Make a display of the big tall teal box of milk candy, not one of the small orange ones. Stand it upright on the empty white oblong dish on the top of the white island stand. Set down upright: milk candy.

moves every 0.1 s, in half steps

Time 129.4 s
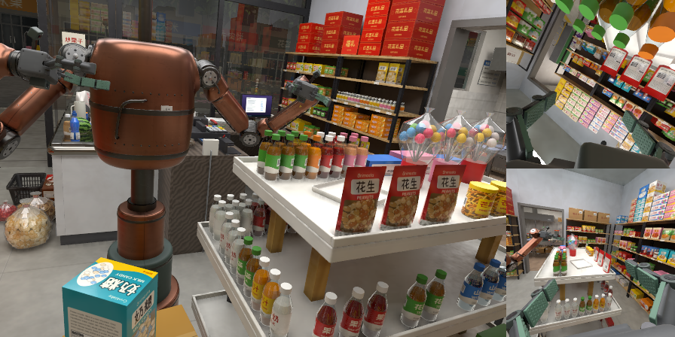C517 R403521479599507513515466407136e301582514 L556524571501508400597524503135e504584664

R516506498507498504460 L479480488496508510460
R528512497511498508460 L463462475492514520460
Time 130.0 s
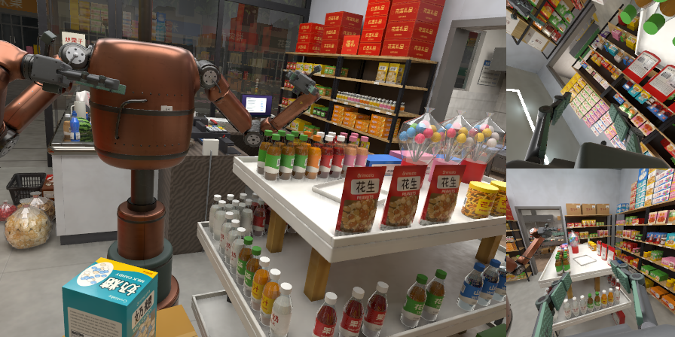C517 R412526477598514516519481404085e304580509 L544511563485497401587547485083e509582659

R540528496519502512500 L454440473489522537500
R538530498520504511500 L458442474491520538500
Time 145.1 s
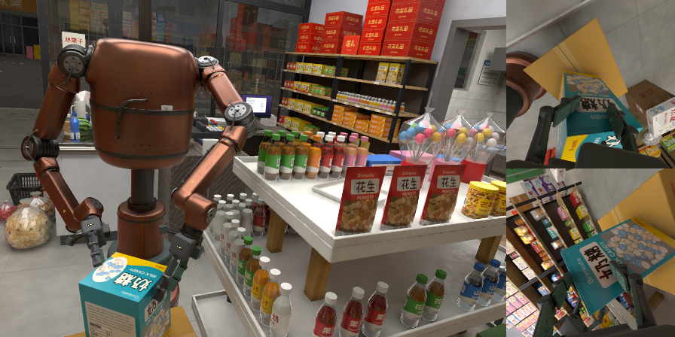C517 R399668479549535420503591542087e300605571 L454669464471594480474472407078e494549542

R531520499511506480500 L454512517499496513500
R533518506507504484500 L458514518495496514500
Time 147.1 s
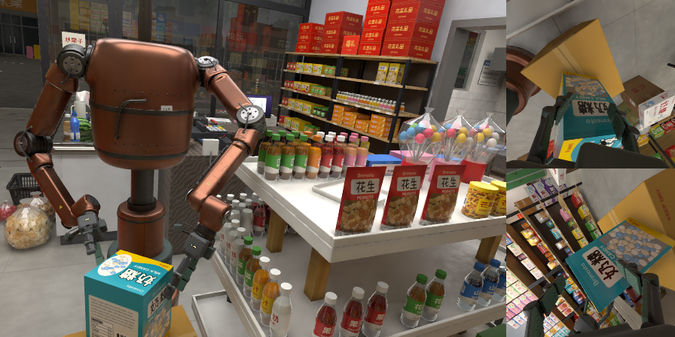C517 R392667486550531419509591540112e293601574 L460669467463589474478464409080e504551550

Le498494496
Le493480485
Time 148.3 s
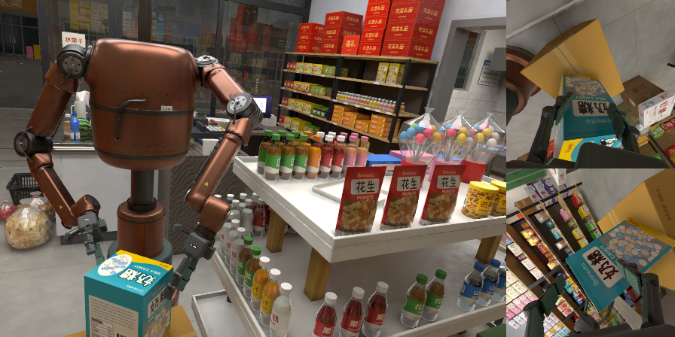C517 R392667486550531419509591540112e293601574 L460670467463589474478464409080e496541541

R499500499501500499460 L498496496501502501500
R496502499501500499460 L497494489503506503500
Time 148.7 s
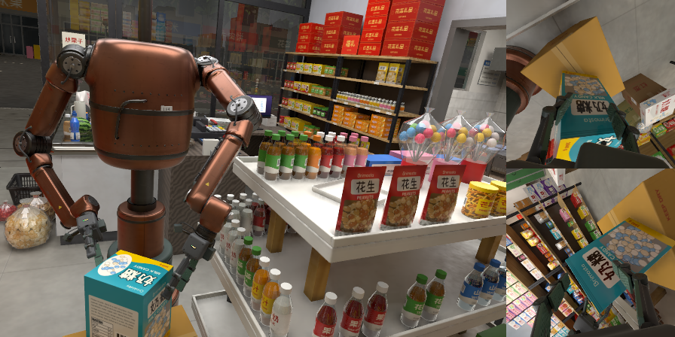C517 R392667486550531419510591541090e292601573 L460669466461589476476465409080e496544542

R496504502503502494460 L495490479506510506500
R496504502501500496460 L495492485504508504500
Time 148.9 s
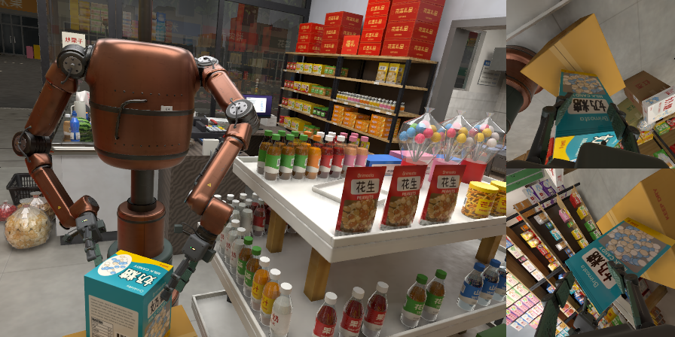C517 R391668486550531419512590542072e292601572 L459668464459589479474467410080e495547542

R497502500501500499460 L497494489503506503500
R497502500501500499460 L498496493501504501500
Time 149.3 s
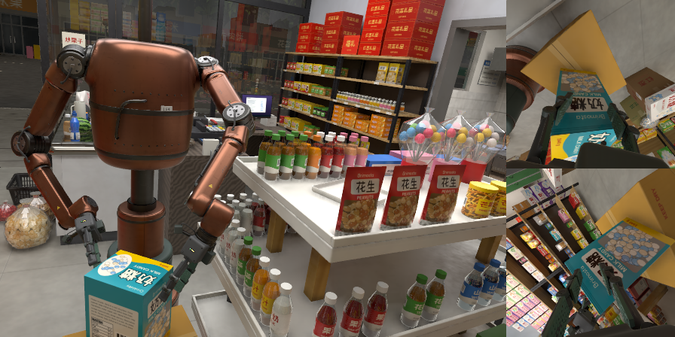C517 R391668486550531419513589543036e292601572 L459667462457589482471468410080e492550542

R500500500500500500464
hold
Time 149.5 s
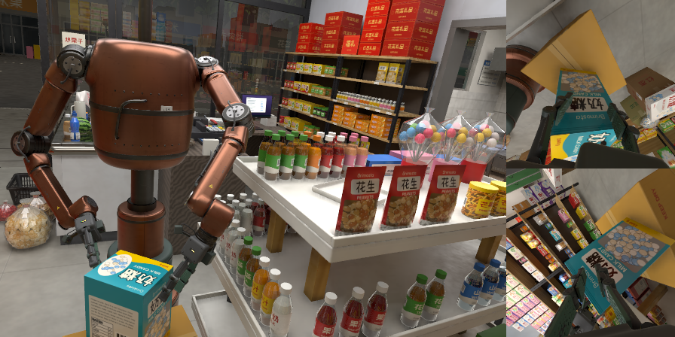C517 R391668486550531419513589543018e292601572 L459667462457588482471468410080e492550542

hold
hold
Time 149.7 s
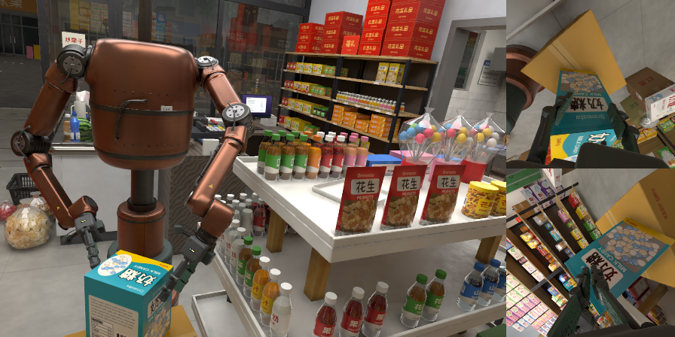C517 R391668486550531419513589543000e292601572 L459667462457588482471468410080e492550542

R503500500 L499498501
R515500495499500499500 L486498506
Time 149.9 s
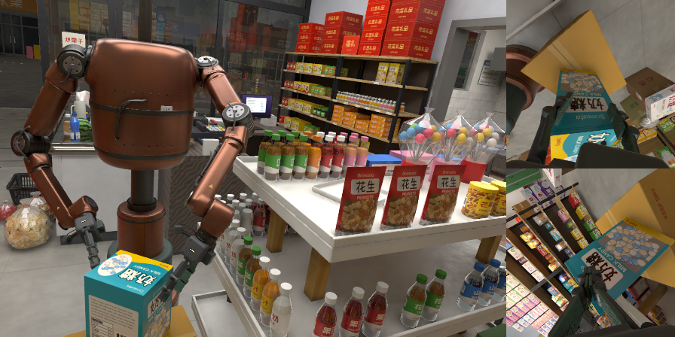C517 R391668486550531419513589543000e292601572 L459667462457588482471468410080e492550542

R530498492 L472500512501500499500
R537498491 L465500513
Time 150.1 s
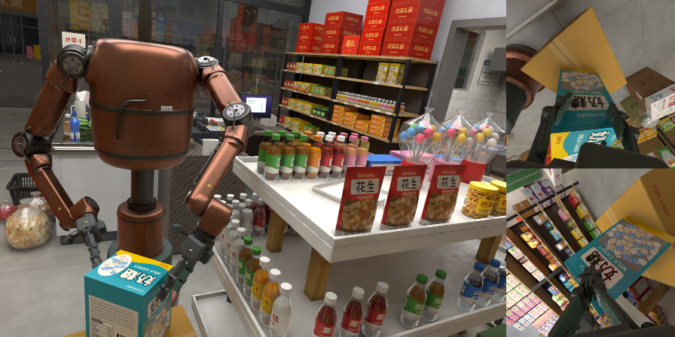C517 R393668485550530419514590542000e294602571 L457667463457589482471468410080e492549541

R534498491 L466500512
R531500491 L469498509
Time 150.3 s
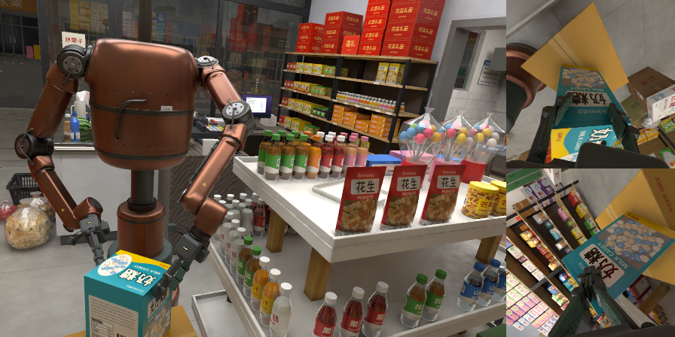C517 R397668484551530419514590542000e296603571 L454667464458589482471468410080e492547541

R531500491 L463500512
R531500491e528512502 L455500515
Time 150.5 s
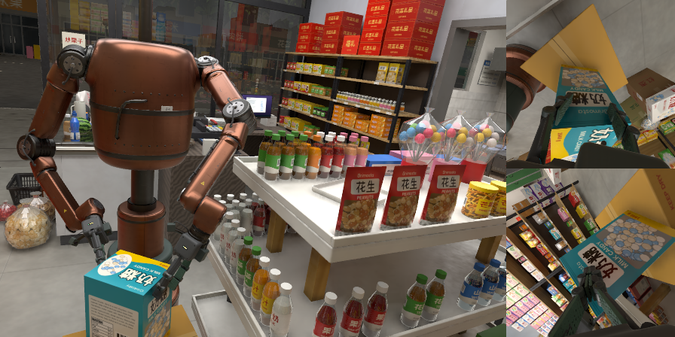C517 R398669484550531419513590542000e298604571 L454667464459589481472468409081e493546540

R537494488 L447500518
R535492487 L447498518
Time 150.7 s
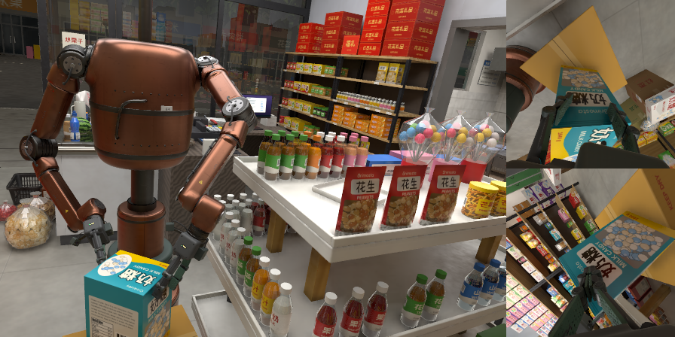C517 R398669484549531419513590542000e299604572 L454666463461590480472468409081e492544540

R534486488 L445496520
R532476489 L445488520
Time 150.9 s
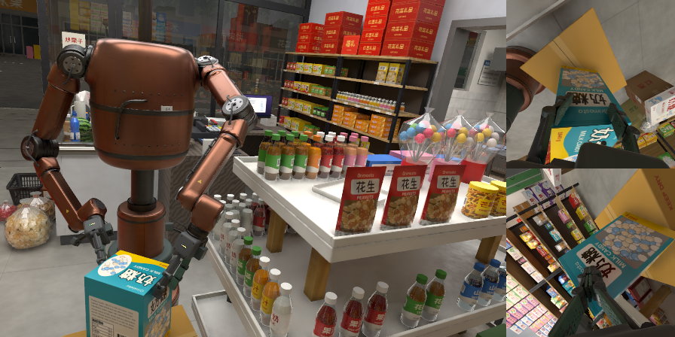C517 R398669484549532419513589543000e300604573 L454666464462590480473468409081e493543539

R532464489 L445478520
R535448489 L447464518e504476493
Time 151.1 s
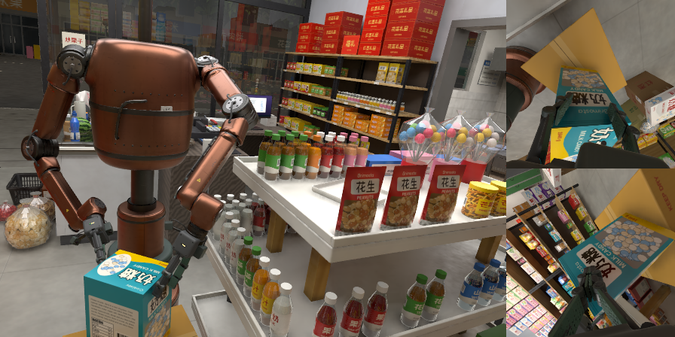C517 R398668484548532419513589543000e299604575 L454665464462590480472469409081e493541539

R537438491 L447454518e507466493
R537436491 L449452518
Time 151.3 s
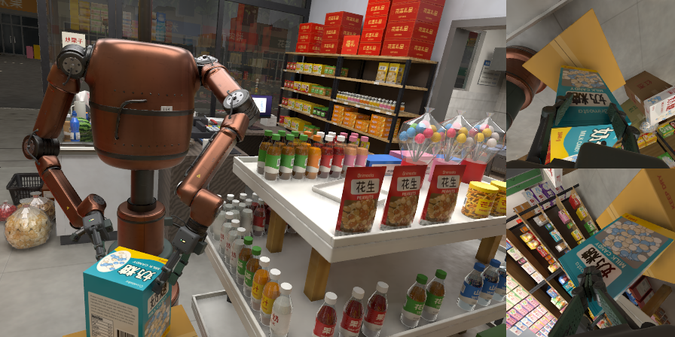C517 R398664484548533419513589543000e299604577 L454661463462591480473469409081e494537538

R537444491 L448458519
R537456491 L449474518
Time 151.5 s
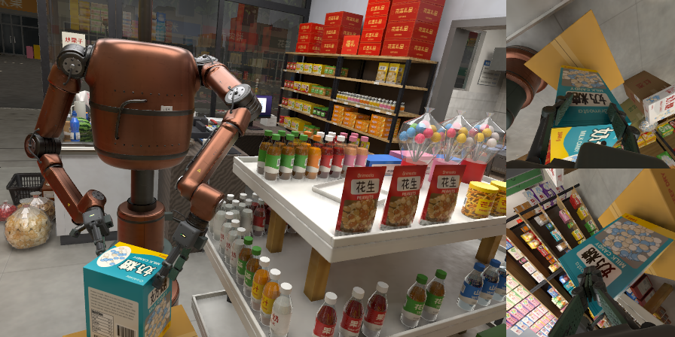C517 R398661484548533419513589543000e299604580 L454657464463591480473469409081e495533537

R537470491
hold
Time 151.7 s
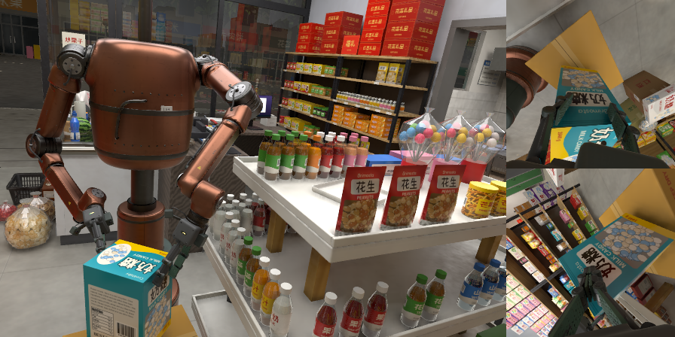C517 R398659484548533419513589543000e299604581 L454656464463591480472469409081e495532537

hold
R535472481496492496500 L448488514502504513500
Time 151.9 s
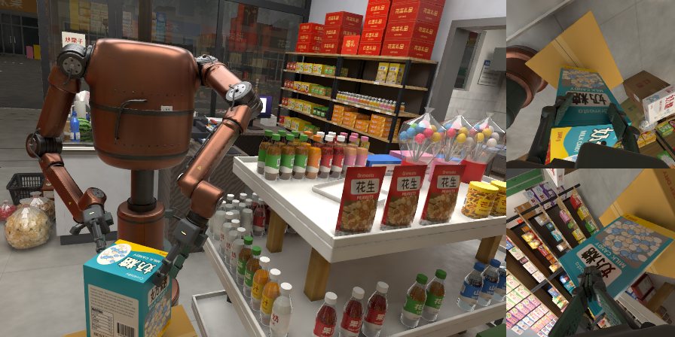C517 R398659484548533418513589543000e299604581 L454656464462591480472469409081e495532537

R533462471496490496500 L448478508502502513500
R533446457496486496500 L448462497500500511500
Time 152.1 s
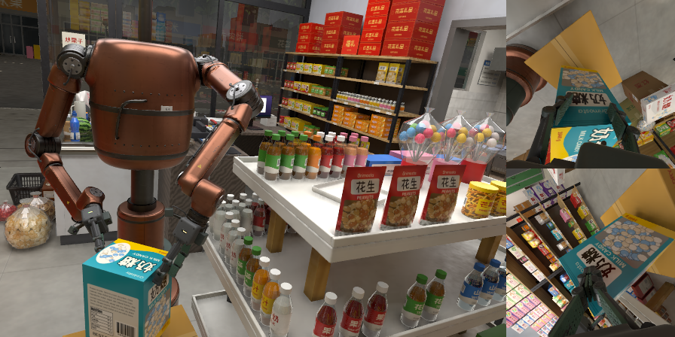C517 R398657482549532419512589543000e298604581 L454654463462590479475468409081e495530537

R533436448496484496500 L450450491502498510500
R534426444497482494500 L450442488502496510500
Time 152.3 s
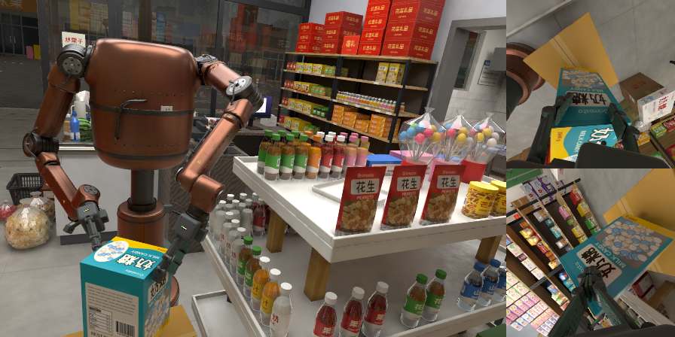C517 R397653477552532421511589544000e297603579 L454649460463590478477468408081e495527536

R536422446496482496500 L452440490502494513500
R540422452496482496500 L456442494502496513500e500464497
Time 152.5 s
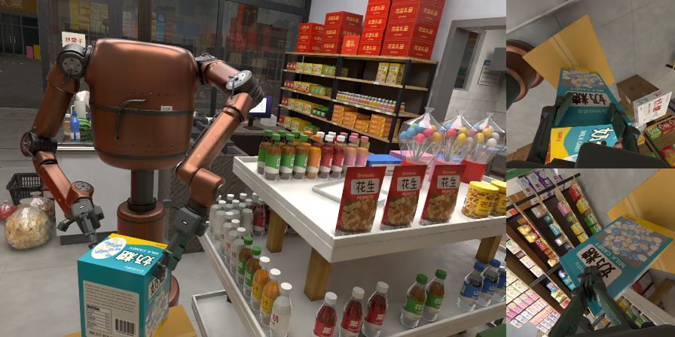C517 R397648473555532423509589544000e296603578 L454644458464590477482469407081e495523535

R544422457496482496500e489494431 L459442494500496511500e501466499
R549416455496480496500e472480396 L463434492500496511500e503458500
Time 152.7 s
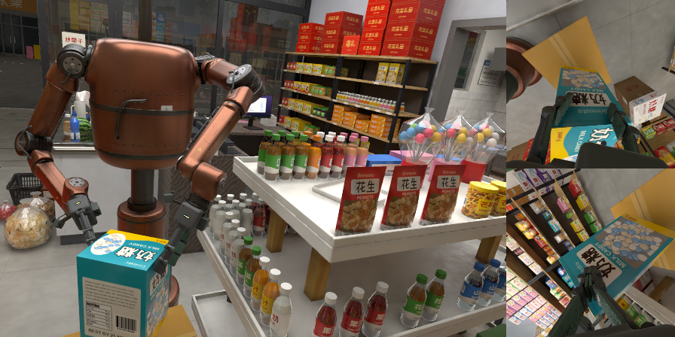C517 R398642470557533425508589544000e294601573 L455640457465590475485468406081e495518535

R553406451496478496500e463468371 L467424491500494511500e510452504
R560392449496476496500 L473408491500492511500
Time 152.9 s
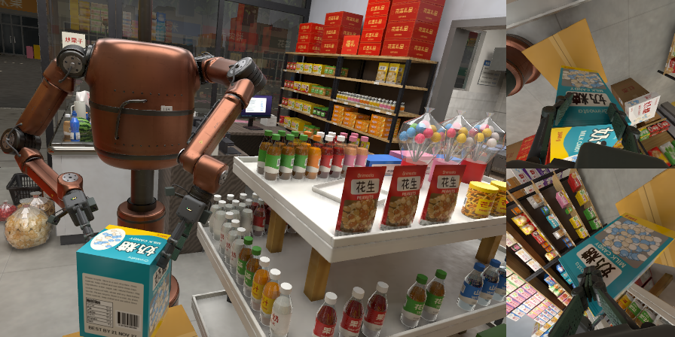C517 R399636465561533428505589545000e288598563 L457633455466590473489468406081e495512535

R567384453496476496500 L480398492500490511500
R574378457496476496500 L487392496500490511500
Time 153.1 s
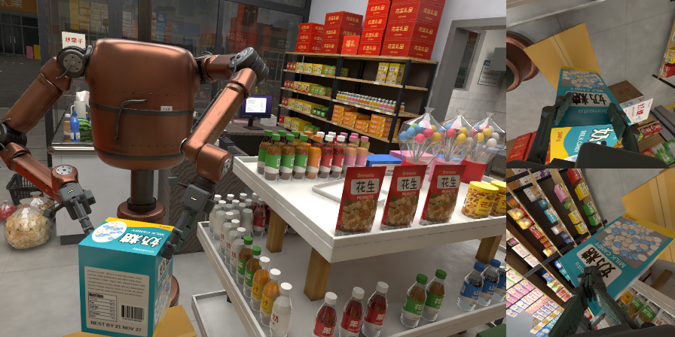C517 R401627460565533431502589545000e283592550 L460624454468590472495468405081e496505536

R580376463497474494500 L490390499499490510500
R584376470497474494500 L496390502499490510500
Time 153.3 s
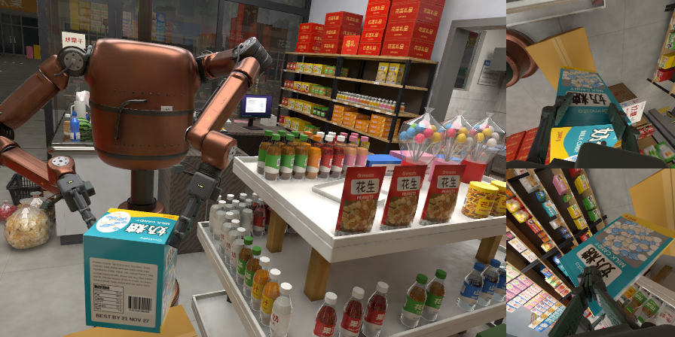C517 R405617457568534435500589546000e281585537 L464615453470590470501468405080e497497538

R587376476496474493500 L499390504497490511500e526428533
R594376482496474493500 L503390508497492511500e529432539
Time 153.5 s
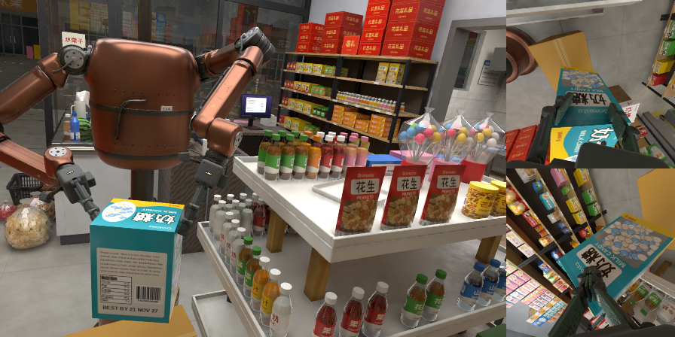C517 R409608453572534439497589545000e280577526 L469606454471590468506468405080e499489541

R599376489496476493500 L506388511497492511500e538440547
R602378495496476493500 L509390514497492511500e546448556
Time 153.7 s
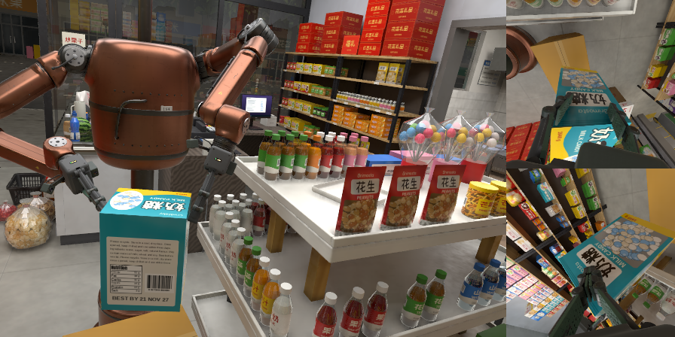C517 R415599451575534443494589545000e281569517 L474597455473590467511469406080e501482545

R605380501496476493500 L513392515496494510500
R609380508497476492500 L516392515496494510500
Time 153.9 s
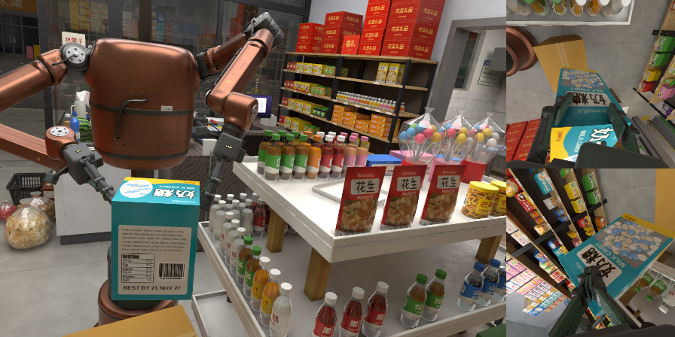C517 R421590450578534447492589545000e284562508 L480588457474590465516468407080e505476550

R611382512497478492500 L517394517496496510500
R611384518497478492500 L519396521496496510500
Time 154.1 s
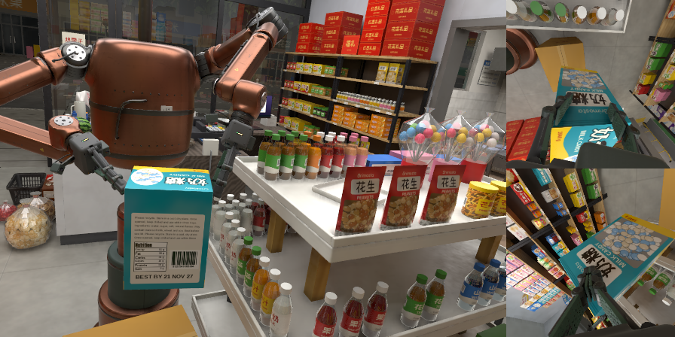C517 R427582450580534450490589544000e287555501 L486580459476590464520469407081e508471555

R615386522497478492500 L522396524496496510500
R618388527497478492500 L526398525495496509500e545476571
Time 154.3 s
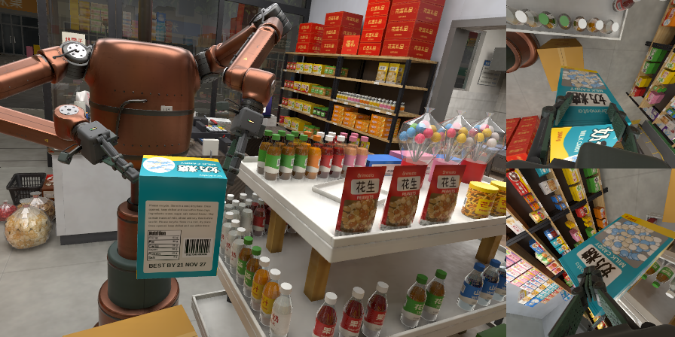C517 R434574450582534454488589544000e291548495 L492571461477590463525469408081e511467562

R619390531497478492500 L526400525495496509500
R621394536498478490500 L527402526495498509500
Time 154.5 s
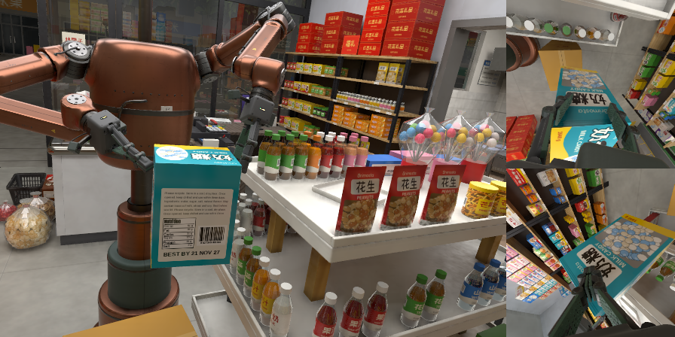C517 R442566450583534457486589543000e297542490 L499564465479590462529469409081e515464568

R622396540498478490500 L529404528495498509500
R623398543498480490500 L530406529495498509500
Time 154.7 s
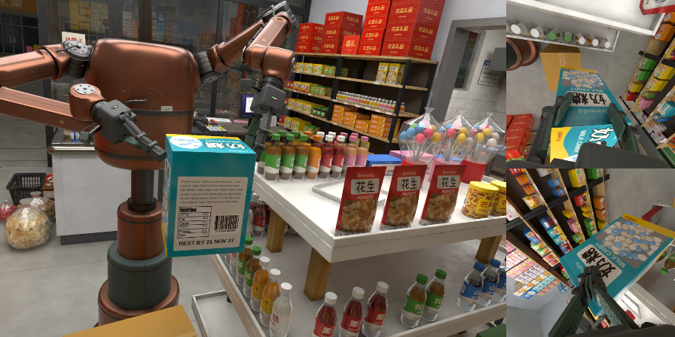C517 R449558452585534461484589543000e303536485 L506556468481590462532469411081e518462575

R624400547498480490500e598450456 L532408530493498507500
R626402551498480490500e602448460 L533410532493498507500
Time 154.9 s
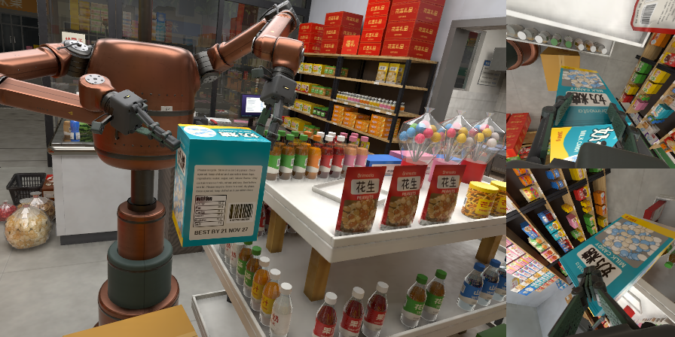C517 R457551453587534463482589542000e309530481 L513549472482590461536469412081e520460581

R626404557498480490500e604456467 L536414532493500507500
R626408560500480492500 L537416533495500509500
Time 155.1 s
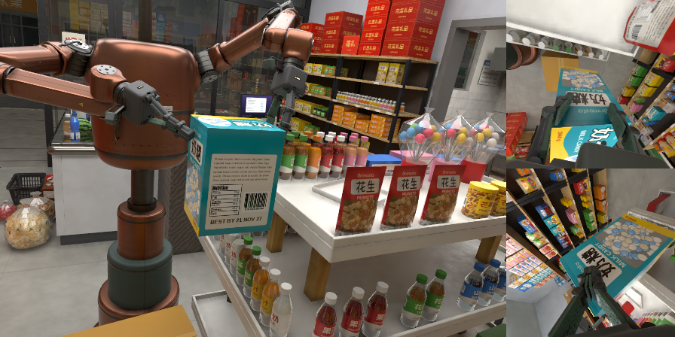C517 R465545455588534467481589541000e316524479 L520543476484590460539469413081e522459587

R627410561501480490500 L539418535495500509500
R629414562501480490500 L539420537493500507500e527512559
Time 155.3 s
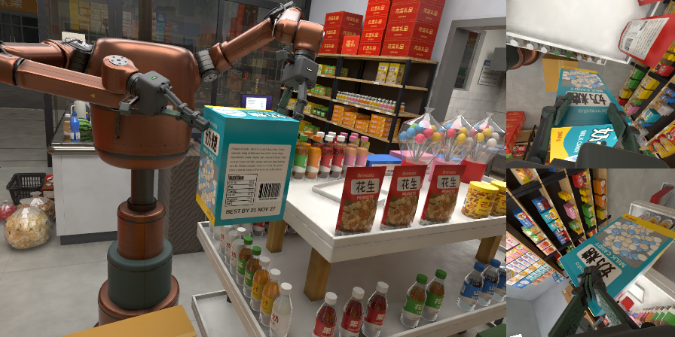C517 R473538458589535470479589541000e324518477 L528537480485590460542469415081e524459593

R629416568500482489500 L540422539493500507500
R630418572498482490500 L542426540493500507500
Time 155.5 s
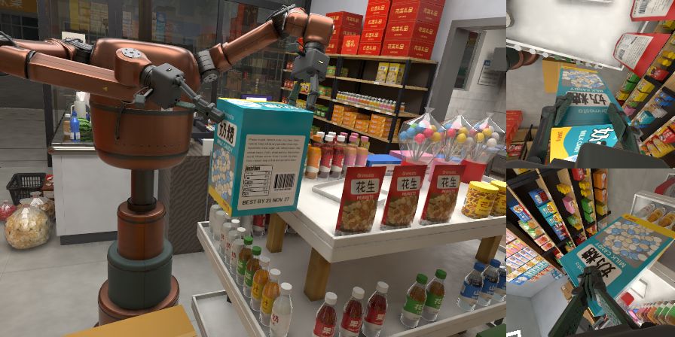C517 R482533461590534473478589540000e331514475 L536531485486590459545469416081e527460599

R630422575500482492500 L543428542493500507500
R630424578501482490500 L545432540493502507500
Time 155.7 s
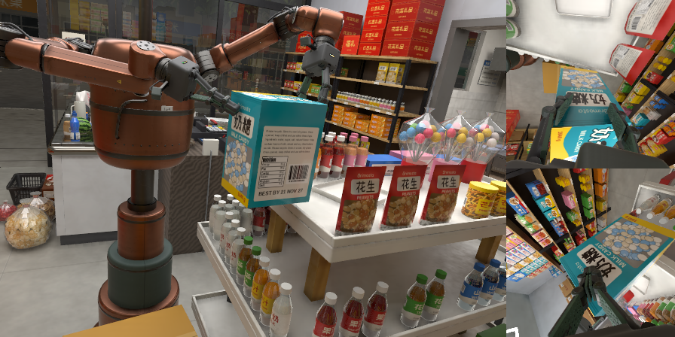C517 R491527464591535475477589539000e340509475 L544526491487590459548469418081e528461603

R629428579501482490500 L545434540492502506500
R629434582501482490500 L546438541492502506500e506504534
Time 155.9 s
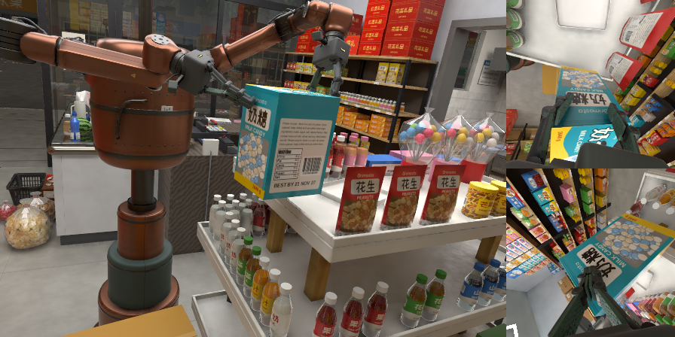C517 R500523468591534478476589539000e348505476 L552521496489590458550469419081e530462607

R631438586501482490500 L546442544492502506500
R631444589501482490500 L548446546493502504500
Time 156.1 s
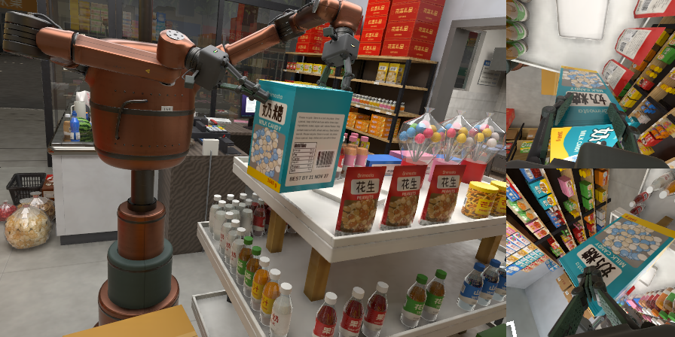C517 R509519472592534481475589538000e357501477 L561517502490590458552469421081e530462611

R631448592501482490500 L549452547493502504500
R631454595501484490500 L549458547493504504500
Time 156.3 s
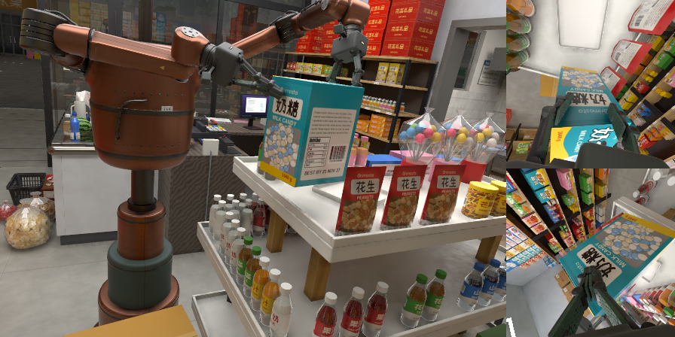C517 R519516477593534484474589537000e365498480 L569514508491590457555468423081e531463614

R631460598501484493500 L551466548493504507500e506508514
R628468601501484493500 L551472548493504507500e504508510
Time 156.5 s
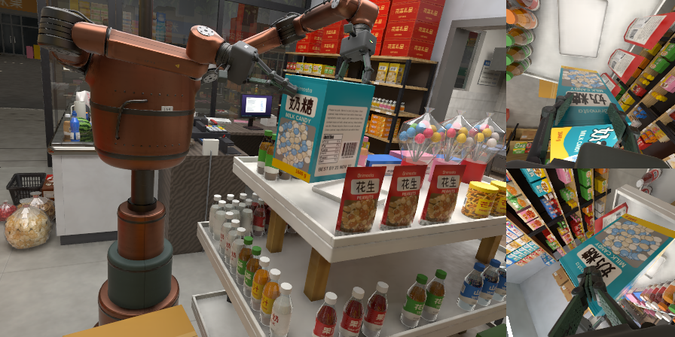C517 R528514482593534486472589536000e375496483 L578512514492590457557469424081e532464616

R627472602503484491500 L551478548493504504500e506508508
R625484606501484490500 L549486550493506504500e507514507
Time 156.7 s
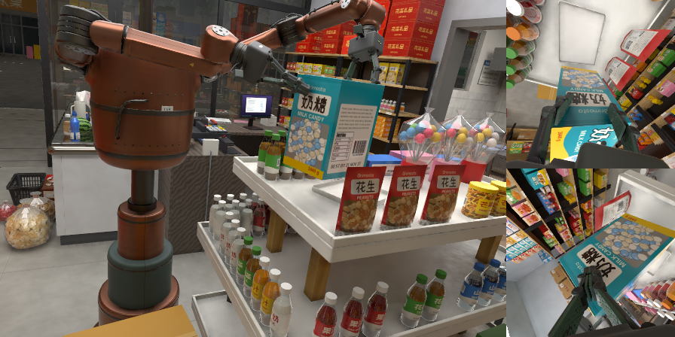C517 R537513487593534489472589535000e383494488 L586512521493590457559468426081e532465617

R622492606503484491500 L548494549493506504500e509516503
R621504608503486491500 L546504550493506504500e508518500
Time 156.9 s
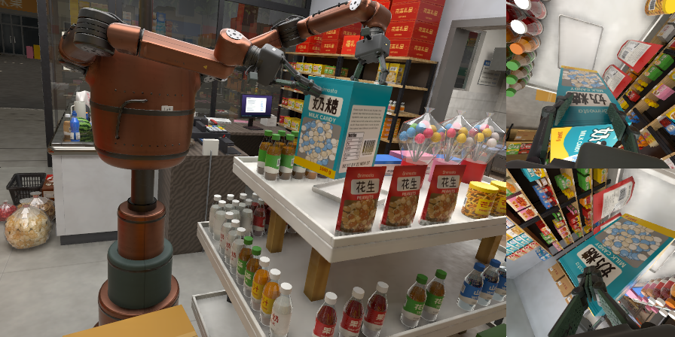C517 R546514493594534491471589534000e392493493 L594512528494590456561468427081e533467618

R618512608503486491500 L545516549493506504500e510520496
R611526609503486491500 L541526547493508504500e511522494
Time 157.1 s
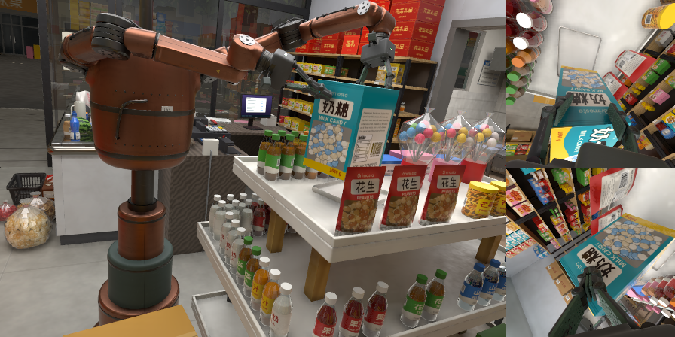C517 R555517499594534493470589534000e401495499 L602515535495590456563468429081e534469619

R604534608503486491500 L535534545493508504500
R593538603 L525538535
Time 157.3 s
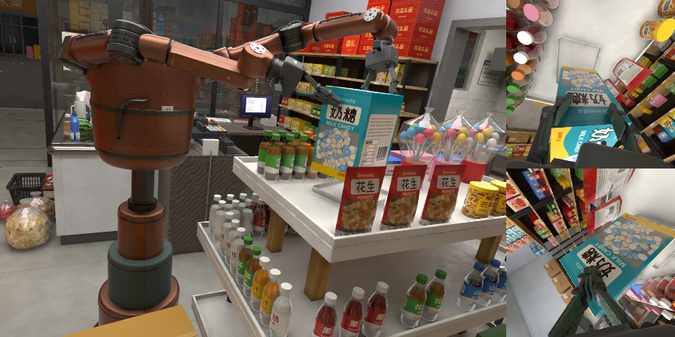C517 R563521505594533495470589533000e408497506 L609520542496589455564468430081e535471619

R581540595504490493500 L513540527496510504500
R565536585504490493500 L500536514
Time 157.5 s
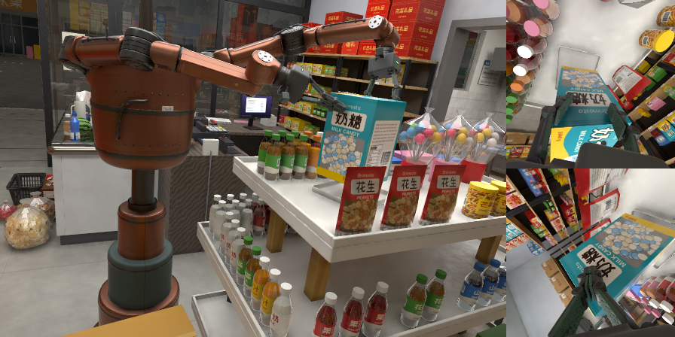C517 R569526509594534496470589533000e414501512 L614524547497590456565468431081e537474619

R554530577 L490530504
R541520567 L480520492
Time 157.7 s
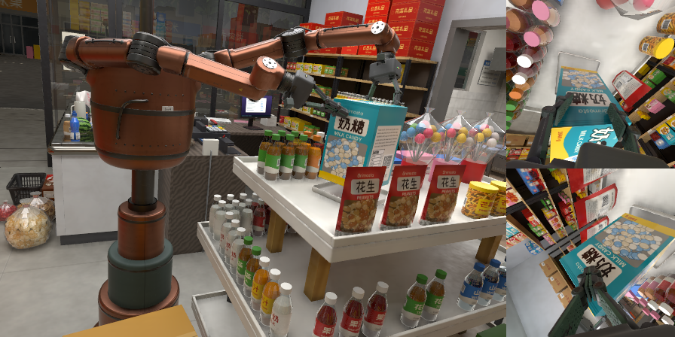C517 R572529512594534496469589533000e418503517 L617528550498590456566468432081e537476619

R532512559503492491500 L471512484
L464500474493516504500
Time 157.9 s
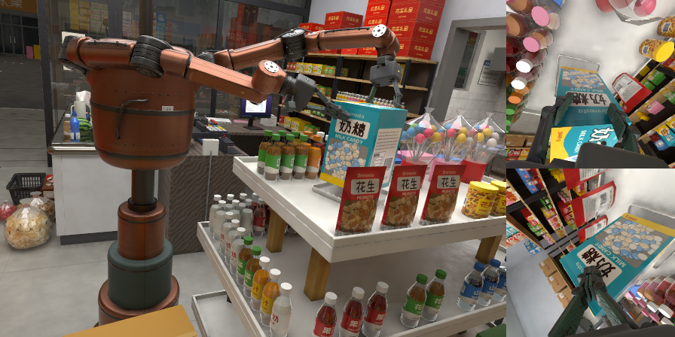C517 R573531513594533497469589533000e420505520 L618530552498590456566468432081e538477619

R519494546 L460494470
hold
